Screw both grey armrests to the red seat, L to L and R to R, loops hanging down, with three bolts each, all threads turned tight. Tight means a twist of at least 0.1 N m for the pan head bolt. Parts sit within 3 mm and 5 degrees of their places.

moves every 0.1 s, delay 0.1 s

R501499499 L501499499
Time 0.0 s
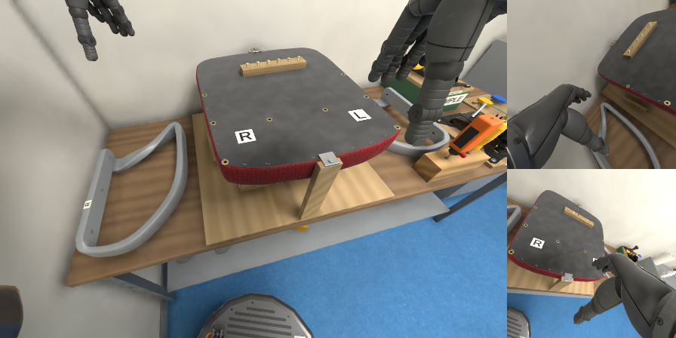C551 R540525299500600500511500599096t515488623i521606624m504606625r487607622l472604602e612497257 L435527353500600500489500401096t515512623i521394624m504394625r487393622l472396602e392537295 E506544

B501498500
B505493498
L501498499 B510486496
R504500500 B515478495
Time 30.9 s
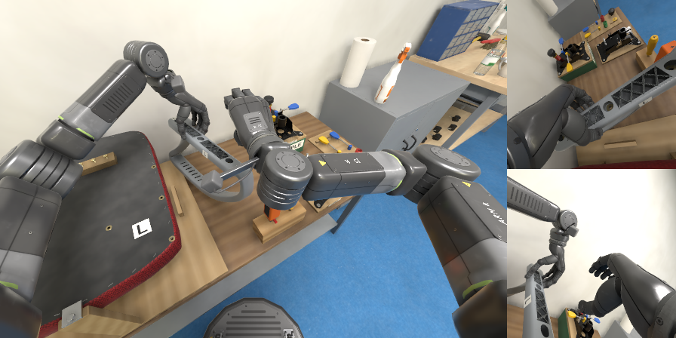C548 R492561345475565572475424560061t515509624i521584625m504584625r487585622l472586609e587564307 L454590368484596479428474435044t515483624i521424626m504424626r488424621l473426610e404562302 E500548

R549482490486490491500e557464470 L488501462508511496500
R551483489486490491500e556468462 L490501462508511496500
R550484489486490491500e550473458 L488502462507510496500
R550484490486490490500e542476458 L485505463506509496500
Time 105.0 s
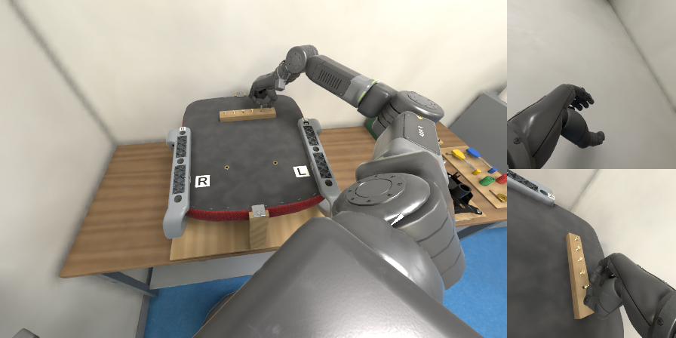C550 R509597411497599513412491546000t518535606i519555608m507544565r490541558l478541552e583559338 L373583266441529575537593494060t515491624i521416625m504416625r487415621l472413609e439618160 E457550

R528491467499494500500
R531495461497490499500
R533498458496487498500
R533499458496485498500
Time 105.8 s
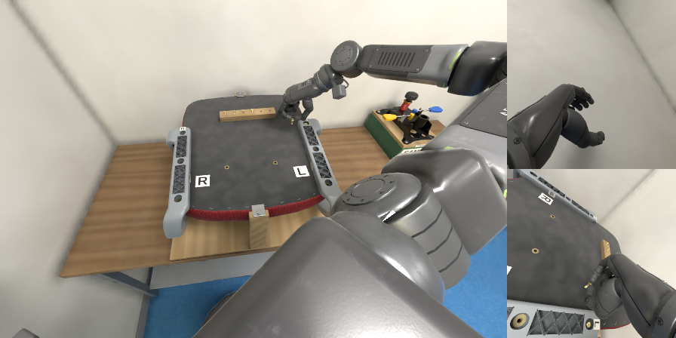C550 R534593381498600506402497518000t518535606i519555608m507544565r490542557l478541552e603526317 L372583266441528576537593494060t515491624i521416625m504416625r487415621l472413609e439618160 E457550

R531503461496486498500
R526506466497488499500
R517510478498493499500
R507510490
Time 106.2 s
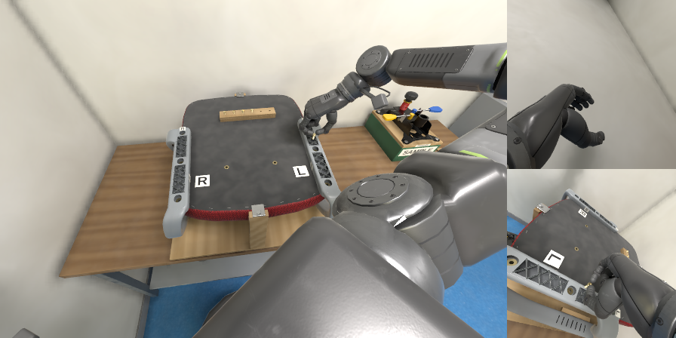C550 R547594364499600501400499499000t518535606i519555608m507544565r490542557l478541552e608521305 L372583266441528576537593494060t515491624i521416625m504416625r487415621l472413609e438618160 E457550

R501506497
hold
R499500500
hold
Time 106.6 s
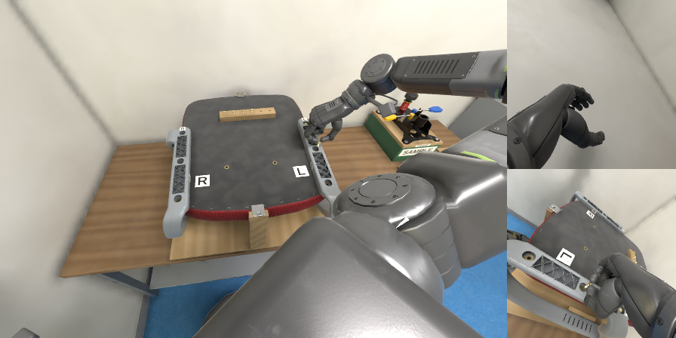C550 R550597361500600500400500497000t518535606i519555608m507544565r490542557l478541552e609521304 L372583266441529575537593494060t515491624i521416625m504416625r487415621l472413609e438618160 E457550

hold
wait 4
R498499501
R497499501
hold
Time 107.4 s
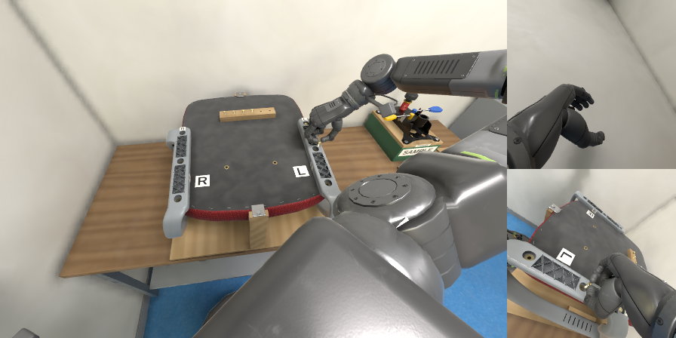C550 R550597362500600500400500497000t518535606i519555608m507544565r490542557l478541552e609521304 L372583266441528575537593494060t515491624i521416625m504416625r487415621l472413609e438618160 E457550

hold
hold
R498504500
R497509500
R497511500
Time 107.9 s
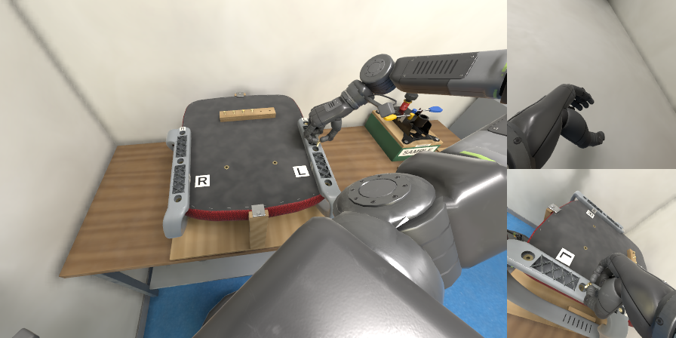C550 R549598362500600500400500497000t518535606i519555608m507544565r490542557l478541552e609521304 L372583266441528575537593494060t515491624i521416625m504416625r487415621l472413609e438618160 E457550

R498509500
R499505500
hold
hold
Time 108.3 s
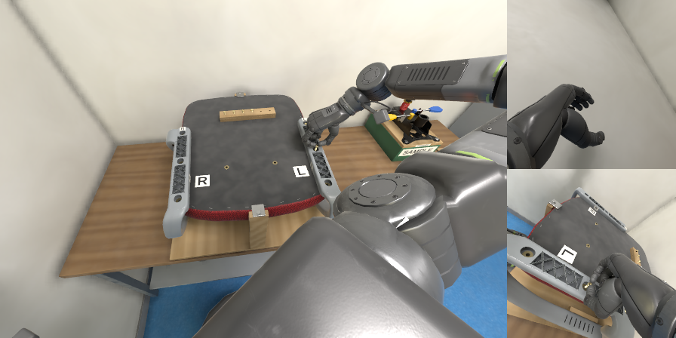C550 R549602362500600500400500497000t518535606i519555608m507544565r490542557l478541552e609523306 L372583266441529575537593494060t515491624i521416625m504416625r487415621l472413609e438618160 E457550

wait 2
R498500500
R498502500
R498504500
R498505500
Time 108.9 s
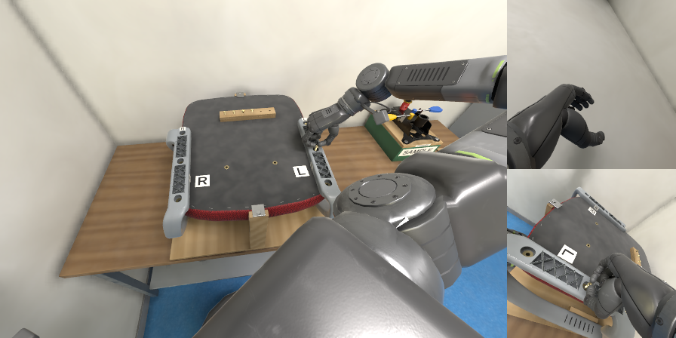C550 R549602362500600500400500497000t518535606i519555608m507544565r490542557l478541552e609523306 L372583266441528575537593494060t515491624i521416625m504416625r487415621l472413609e438618160 E457550

R499504500
R499503500
R500501500
hold
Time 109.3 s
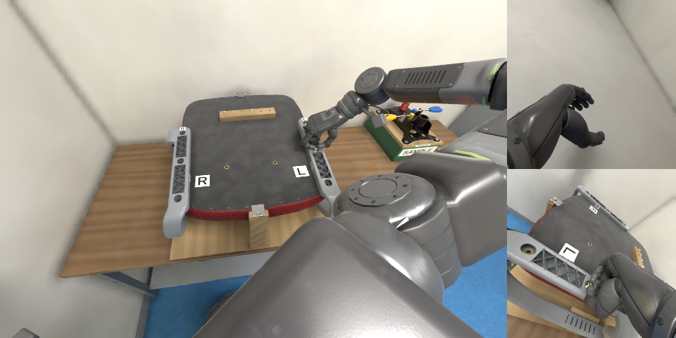C550 R549604362500600500400500497000t518535606i519555608m507544565r490542557l478541552e609524306 L372583266441528575537593494060t515491624i521416625m504416625r487415621l472413609e438618160 E457550

R500499500
hold
hold
hold
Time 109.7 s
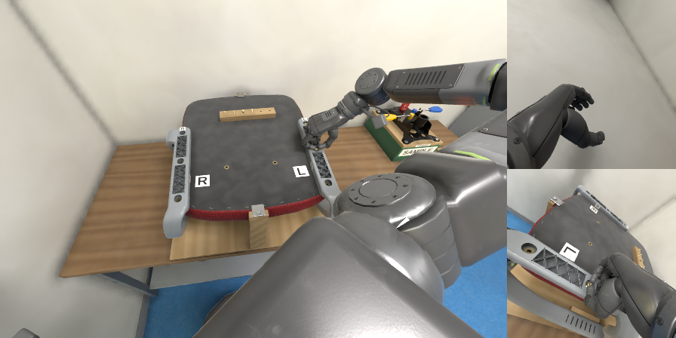C550 R549605362500600500400500497000t518535606i519555608m507544565r490542557l478541552e609524306 L372583266441528575537593494060t515491624i521416625m504416625r487415621l472413609e438618160 E457550

hold
hold
hold
R500499500
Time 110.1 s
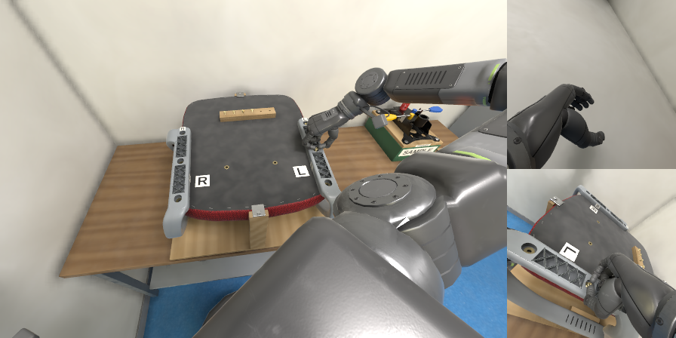C550 R550605362500600500400500497000t518535606i519555608m507544565r490542557l478541552e609524306 L372583266441528575537593494060t515491624i521416625m504416625r487415621l472413609e438618160 E457550

hold
R500499501
hold
hold
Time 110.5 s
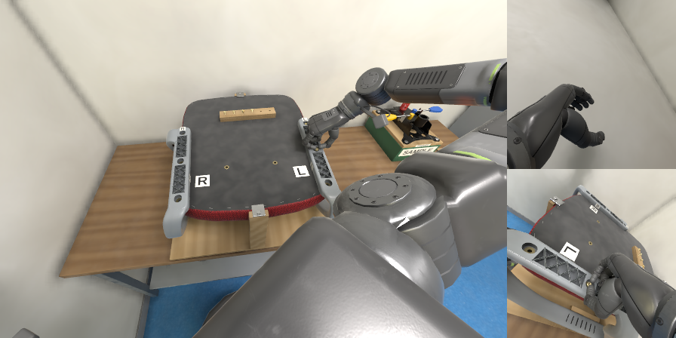C550 R550604362500600500400500497000t518535606i519555608m507544565r490542557l478541552e609524306 L372583266441528575537593494060t515491624i521416625m504416625r487415621l472413609e438618160 E457550

hold
hold
hold
hold
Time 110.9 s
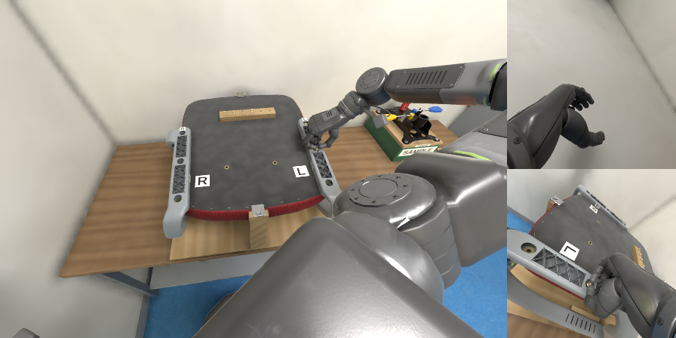C550 R550605362500600500400500497000t517535606i519555608m507544565r490542557l478541552e609524306 L372583266441528575537593494060t515491624i521416625m504416625r487415621l472413609e438618160 E457550

R497499499
R496498499
R496495500
R498492500
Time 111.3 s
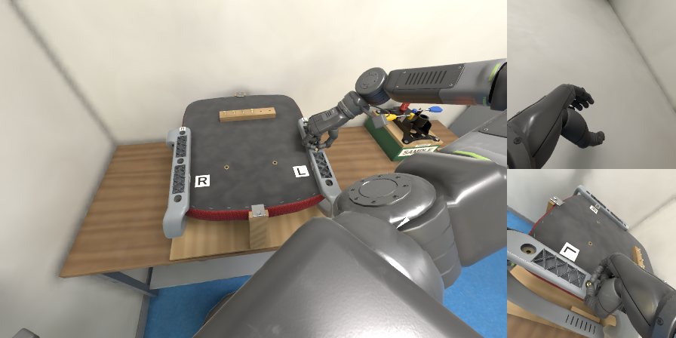C550 R549604362500600500400500497000t517535606i519555608m507544565r490542557l478541552e609524306 L372583266441528575537593494060t515491624i521416625m504416625r487415621l472413609e438618160 E457550

R499488500
R499486500t500503499
R498486500t500502500i501497499m500500501r500500501l501499501
R498488500m500500502r500499502
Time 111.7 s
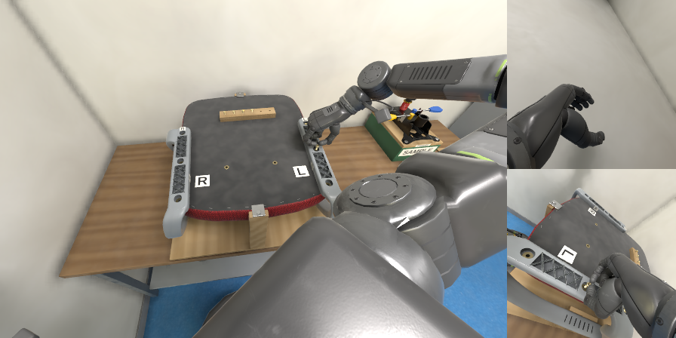C550 R549600362500600500400500497000t517535606i519555608m507544565r490542557l478541552e609522305 L372583266441528575537593494060t515491624i521416625m504416625r487415621l472413609e438618160 E457550

Rm500500503l501499502
R499497500t500503499i500498499
hold
hold
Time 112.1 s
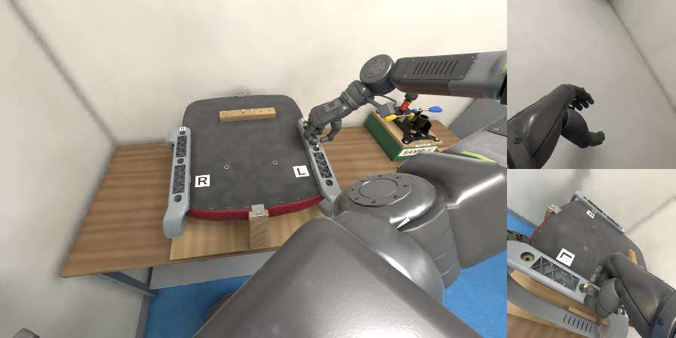C550 R549597361500600500400500497000t517535607i519555608m507544567r490541559l479540554e609522304 L372583266441528575537593494060t515491624i521416625m504416625r487415621l472413609e438618160 E457550

hold
hold
hold
R498505502496500498500
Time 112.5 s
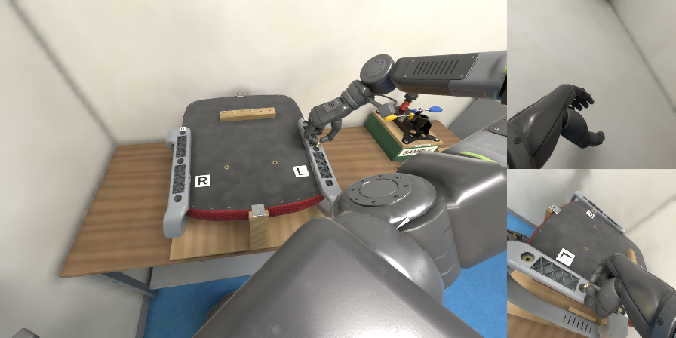C550 R549597361500600500400500497000t517535607i519555608m507544567r490541560l479540554e609522304 L372583266441528575537593494060t515491624i521416625m504416625r487415621l472413609e438618160 E457550

R498510503493500497500
R498511503494500498500
R499509502
R499505500
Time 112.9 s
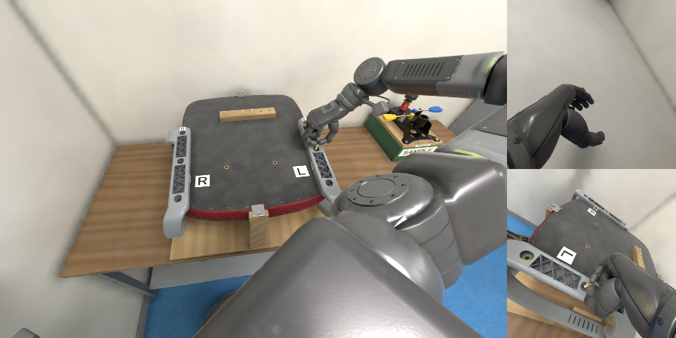C550 R549601362502600493400502497000t517535607i519555608m507544567r490541560l479540554e608524308 L372583266441529575537593494060t515491624i521416625m504416625r487415621l472413609e438618160 E457550

hold
hold
hold
hold
R498500500
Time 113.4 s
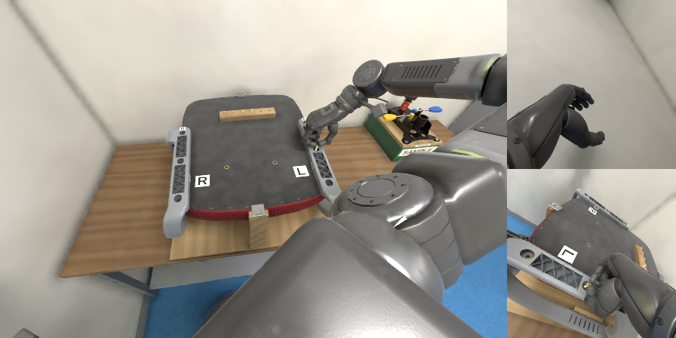C550 R549602362502600493400502497000t517535607i519555608m507544567r490541560l479540554e607524309 L372583266441528575537593494060t515491624i521416625m504416625r487415621l472413609e438618160 E457550

R499501500
R499503500
R499504500
R498504500
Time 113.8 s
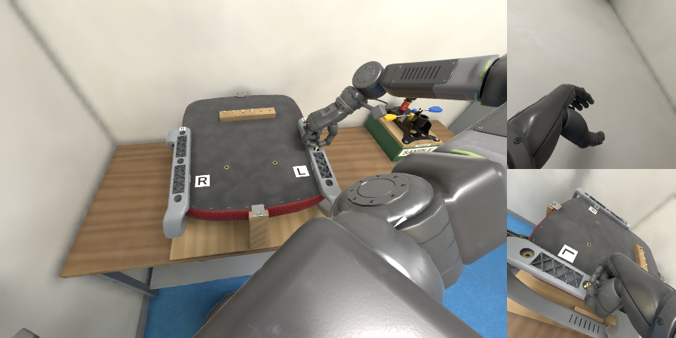C550 R550603362502600493400502496000t517535607i519555608m507544567r490541560l479540554e607524309 L372583266441528575537593494060t515491624i521416625m504416625r487415621l472413609e438618160 E457550

R498504500
hold
R499500500
hold
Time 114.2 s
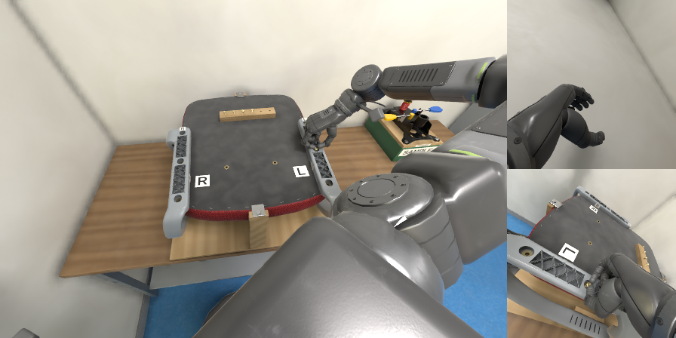C550 R549605362502600493400502497000t517535607i519555608m507544567r490541560l479540554e607525309 L372583266441528575537593494060t515491624i521416625m504416625r487415621l472413609e438618160 E457550

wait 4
Rt500501499i500499499
Rt500499500i500499500
Ri500501500
Rt500498500i500502500
Rt500496501i499507500m500500501r500500501l500500501
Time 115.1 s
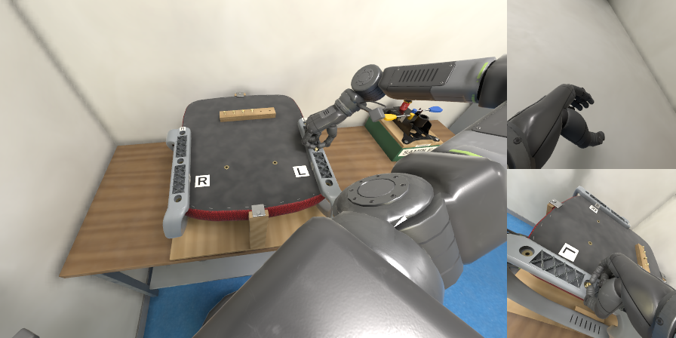C550 R550605362502600493400502497000t517534607i519555608m507544567r490541560l479540554e607525309 L372583266441528575537593494060t515491624i521416625m504416625r487415621l472413609e438618160 E457550

Rt500497500i499507500m500499503r500499503l500500502
Rt500499500m500499505r500499505
Rm500499504
Rl500500502
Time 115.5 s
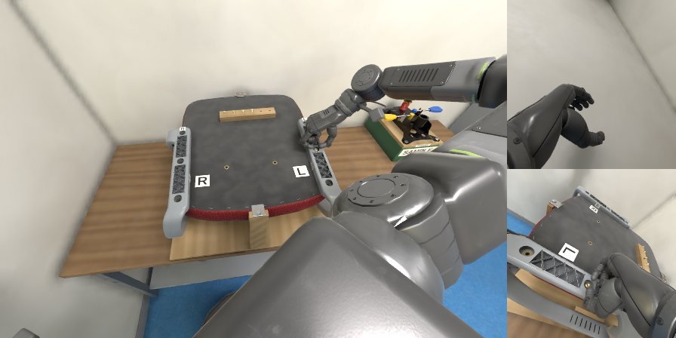C550 R550605362502600493400502497006t517531607i518562608m507543570r490540562l479540556e607525309 L372583266441528575537593494060t515491624i521416625m504416625r487415621l472413609e438618160 E457550

Rm500501501
R499499500
Rl500499501
R499495500
R499487500m500500501r500500501
R494479504500501499500l501500501
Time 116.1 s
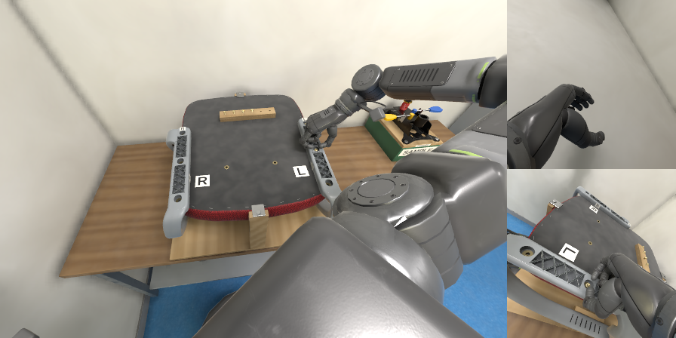C550 R550604362502600493400502497007t517532607i518563608m507544573r490540565l478539558e607525309 L372583266441528575537593494060t515491624i521416625m504416625r487415621l472413609e438618160 E457550

R488475510500503499500
R478479520501506500500
R468488530501509500500
R462496536501510500500
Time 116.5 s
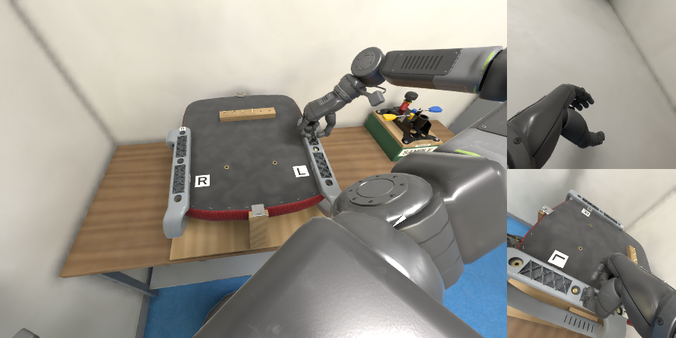C550 R545595367502600494400502501006t517532607i518563608m507544574r490540566l479539559e606524311 L372583266441528575537593494060t515491624i521416625m504416625r487415621l472413609e438618161 E457550

R461499537502511500500
R460498537502512500500
R460497537502512500500
R461498537502511500500
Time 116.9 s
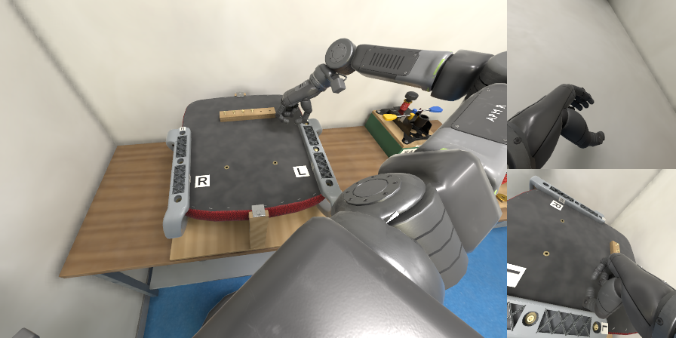C550 R530594382502600495401503517006t517532607i518563608m507544574r490540566l479539559e600535323 L372583266441529575537593494060t515491624i521416625m504416625r487415621l472413609e438618160 E457550

R461498537503511500500
R460498537503512500500
R460498537502512500500
R462500535502511500500
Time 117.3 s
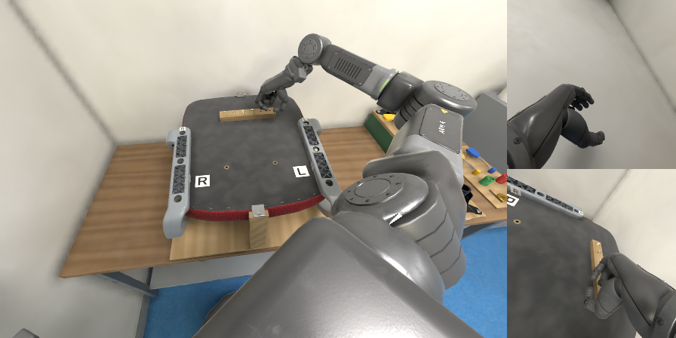C550 R514594397500600497406501533006t517532607i518563608m507544574r490540566l479539559e587554336 L372583266441529575537593494060t515491624i521416625m504416625r487415621l472413609e439618160 E457550

R466504532503509499500
R475508523502506499500
R488511510502503500500
R497509502
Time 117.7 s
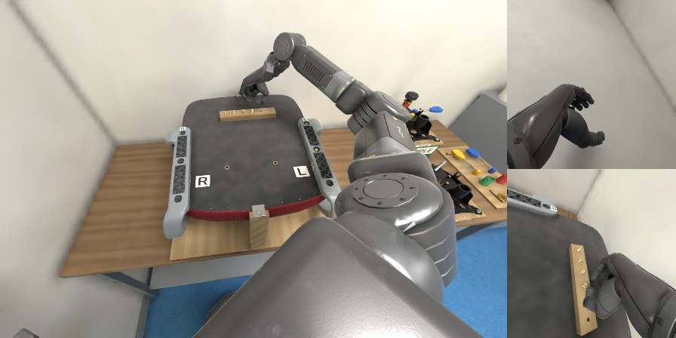C550 R500596410500600498411501546006t517532607i518563608m507544574r490540566l479539559e571564344 L373583266441529575537593494060t515491624i521416625m504416625r487415621l472413609e439618160 E457550

hold
hold
hold
hold
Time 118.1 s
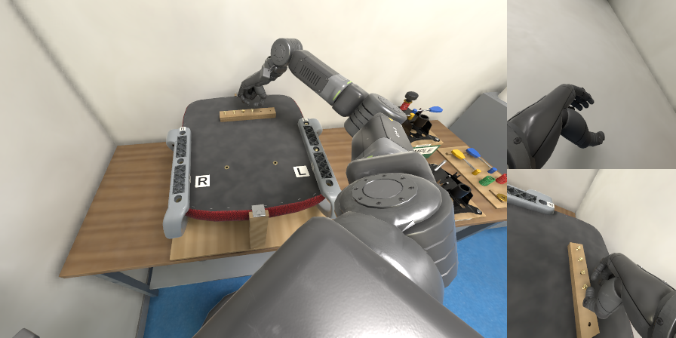C550 R500598411500600500411500546006t517532607i518563608m507544574r490540566l479539559e570564344 L373583266441529575537593494060t515491624i521416625m504416625r487415621l472413609e439618160 E457550

hold
hold
R500498499
hold
R500499499
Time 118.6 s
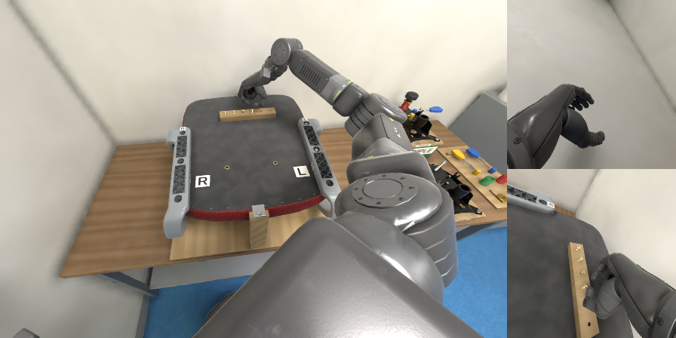C550 R500598411500600500411500546006t517532607i518563608m507544574r490540566l479539559e570564344 L373583266441529575537593494060t515491624i521416625m504416625r487415621l472413609e439618160 E457550

hold
R499499499
hold
R499504499
R499509499
R499511498
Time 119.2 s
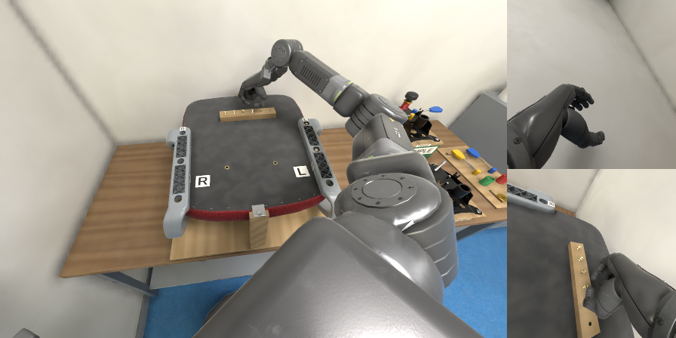C550 R500599411500600500411500546006t517532607i518563608m507544574r490540566l479539559e571565344 L373583266441529575537593494060t515491624i521416625m504416625r487415621l472413609e439618160 E457550

R499509499
R499504499
R499501499
hold
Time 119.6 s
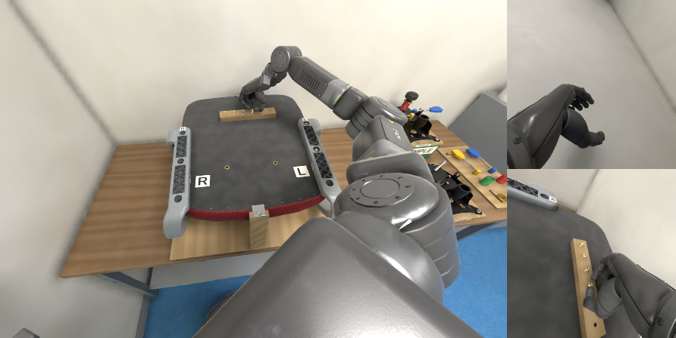C550 R500603411500600500411500546006t517532607i518563608m507544574r490540566l479539559e571566344 L373583266441529575537593494060t515491624i521416625m504416625r487415621l472413609e439618160 E457550

hold
Rt500505500i501495500
hold
Ri500495500
Ri500495500
Rt500497499i500499499
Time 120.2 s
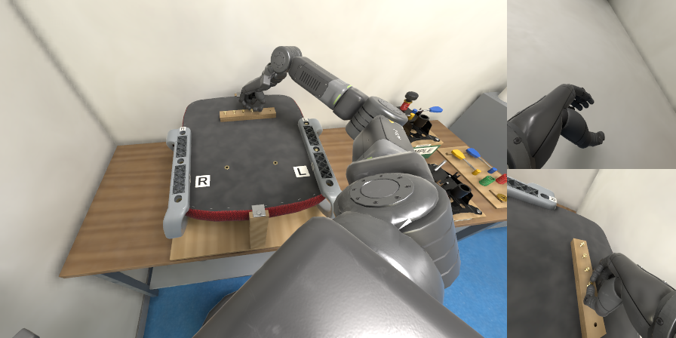C550 R500603411500600500411500546000t517536607i519558608m507544574r490540566l479539559e571566344 L373583266441529575537593494060t515491624i521416625m504416625r487415621l472413609e439618160 E457550

Rt501499498i501497498m500500499r500500499
Rt501501498m500500497r500500497l500500497
Rt501503499i501496499
Rt500503499m500500497r500500497
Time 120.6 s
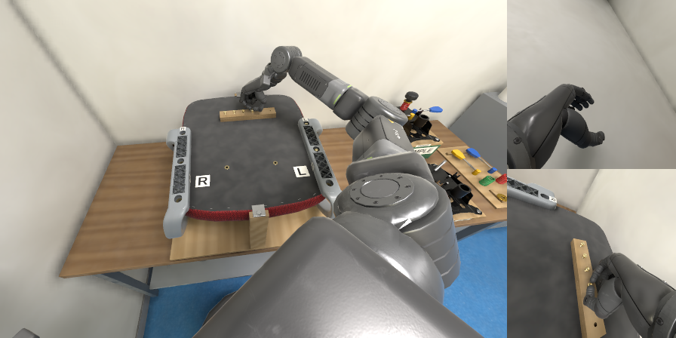C550 R500603411500600500411500546000t518535606i519556607m507544573r490540565l479539559e571566344 L373583266441529575537593494060t515491624i521416625m504416625r487415621l472413609e439618160 E457550

Rt500503499m500500497r500500497l500500498
Rt500504498i500496498m500500497l500501498
Rm500500497r500500497l500501498
Rm500500497l500501498
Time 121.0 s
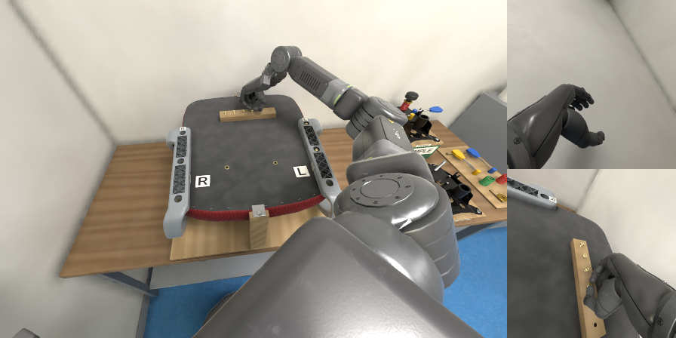C550 R500603411500600500411500546000t518535606i519555608m507544569r490540561l479540555e571566344 L373583266441529575537593494060t515491624i521416625m504416625r487415621l472413609e439618160 E457550

Rm500500497r500501498l500501498
hold
R499497499
R499493499m500501499r499501499
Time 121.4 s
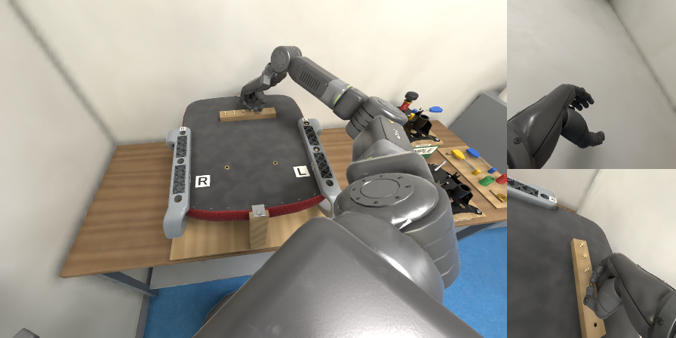C550 R500603411500600500411500546000t518535606i519555608m507544565r491541559l478541553e571566344 L373583266441529575537593494060t515491624i521416625m504416625r487415621l472413609e439618160 E457550

R499487500
R499480500
R503478493
R511482480
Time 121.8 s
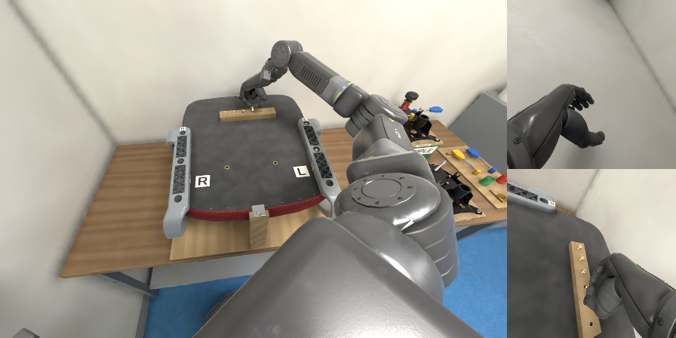C550 R500598411500600500411500546000t518535606i519555608m507545564r490542558l478541553e571564344 L373583266441529575537593494060t515491624i521416625m504416625r487415621l472413609e439618160 E457550

R519488469500499500500
R524493461500496500500
R526497457500493500500
R527499454499492500500
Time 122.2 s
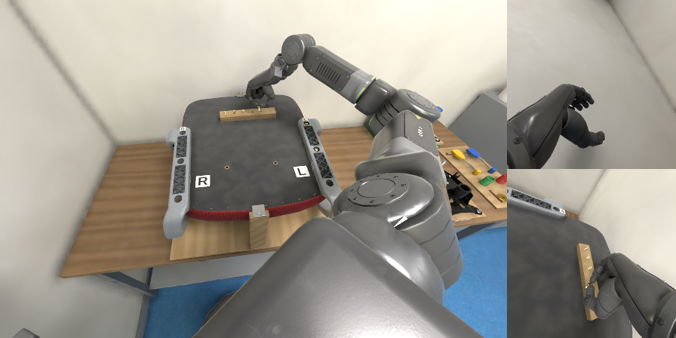C550 R507593400500600500410500544000t518535606i519555608m507545564r490542558l478541553e584558338 L373583266441529575537593494060t515491624i521416625m504416625r487415621l472413609e439618160 E457550

R527499454499491500500
R528499454499490500500e529441464
R528499454499490500500e523451463
R528499455499491500500
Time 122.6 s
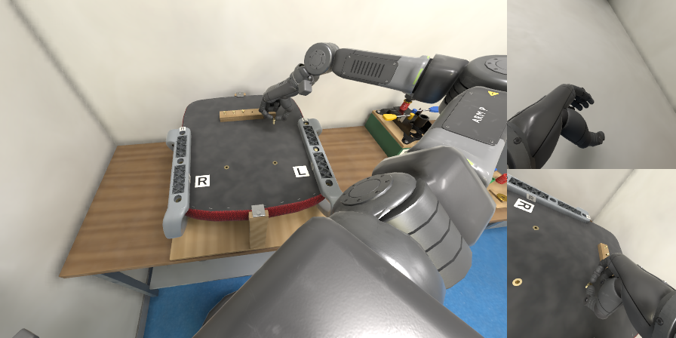C550 R519593381501600500405501532000t518535606i519555608m507545564r490542558l478541553e599535324 L372583266441528576537593494060t515491624i521416625m504416625r487415621l472413609e439618160 E457550

R528500455499491500500
R528500455500490500500
R528499455500490500500
R528499455499490500500
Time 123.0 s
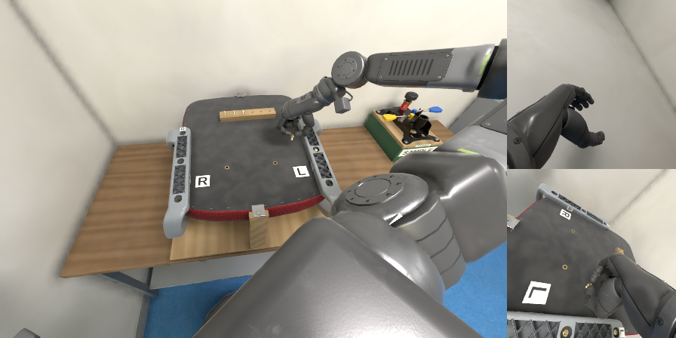C550 R531593361501600501402500519000t518535606i519555608m507545564r490542558l478541553e607521308 L373583266441528576537593494060t515491624i521416625m504416625r487415621l472413609e439618160 E457550

R528499455499490500500
R527500455499490500500
R526502457499491500500
R524505460500492500500e505498457
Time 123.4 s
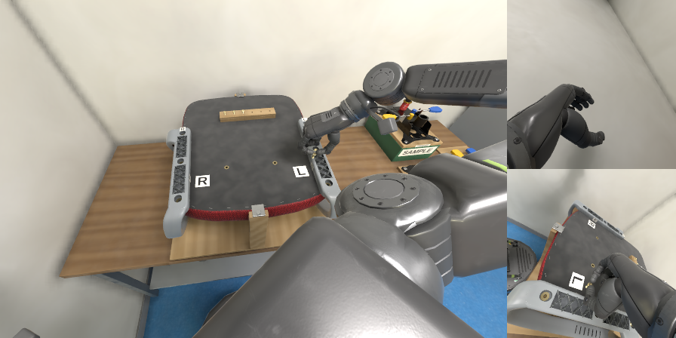C550 R543593342500600501400500505000t518535606i519555608m507545564r490542558l478541553e613518289 L372583266441528576537593494060t515491624i521416625m504416625r487415621l472413609e439618161 E457550

R518507470500494500500
R510509483
R503508494
hold
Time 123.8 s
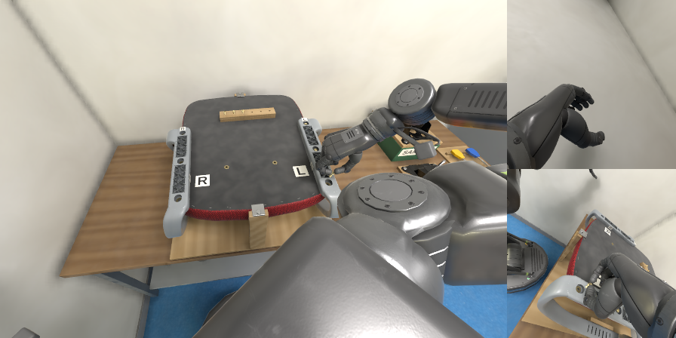C550 R551596330500600501400500497000t518535606i519555608m507545564r490542558l478541553e614518275 L372583266441528576537593494060t515491624i521416625m504416625r487415621l472413609e438618161 E457550

R499501501
hold
hold
hold
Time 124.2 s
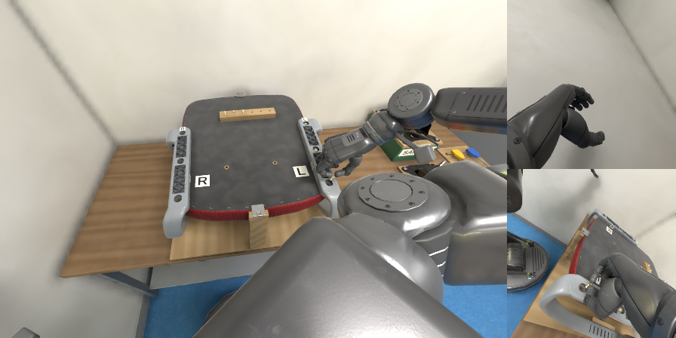C550 R552597329500600500400500497000t518535606i519555608m507545564r490542558l478541553e615518275 L372583266441529575537593494060t515491624i521416625m504416625r487415621l472413609e438618161 E457550

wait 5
R498500501
hold
hold
R499499500
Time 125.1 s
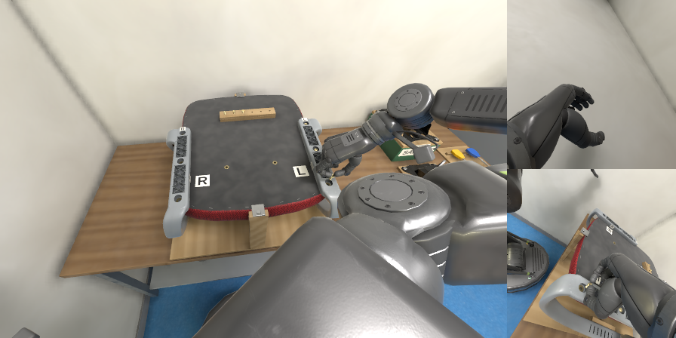C550 R552597329500600500400500497000t518535606i519555608m507545564r490542558l478541553e615518276 L372583266441528575537593494060t515491624i521416625m504416625r487415621l472413609e438618161 E457550

R499499500499500499500
R499504500496500498500
R498509501493500498500
R498510501494500498500
